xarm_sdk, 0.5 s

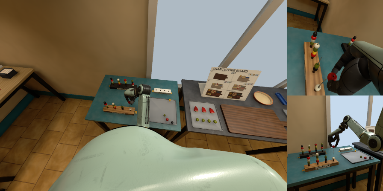R 556 -64 182, -6 12 -99, 90 44 0, 9, tips 20 35 148, 22 73 150, 9 54 76, -14 52 68. Base. Camera 97 -24 927, 53 -19 -83, -34 -94 0
arm.set_servo_cartesian([555.8, -64.2, 182.0, -179.9, -7.9, 116.0])
arm.set_gripper_position(67)
arm.move_thumb(19.6, 35.4, 148.0)
arm.move_index(21.5, 73.4, 149.7)
arm.move_middle(8.5, 53.8, 76.1)
arm.move_ring(-13.7, 52.0, 67.6)
base.move(0.0, 0.0, 0.0)

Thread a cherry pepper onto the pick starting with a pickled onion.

arm.set_servo_cartesian([551.6, -55.6, 169.5, -179.9, -8.0, 116.0])
arm.set_gripper_position(0)
arm.move_thumb(21.6, 47.4, 145.0)
arm.move_index(22.7, 62.4, 146.2)
arm.move_middle(8.5, 53.8, 76.0)
